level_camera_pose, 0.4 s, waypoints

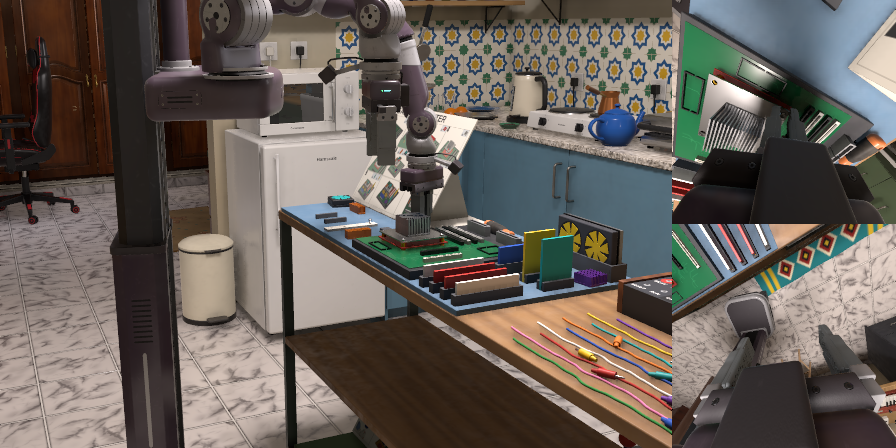R 72 216 1389, 0 100 0, 13 0 -99, 94. L 189 443 1846, 0 100 0, 75 0 67, 13. Base. Camera 512, 0 24 97, 100 1 0
R518554597500600500513500401094 L547611711500600500575500567013 B500500500

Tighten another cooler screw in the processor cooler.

L547611712500600499544500590002
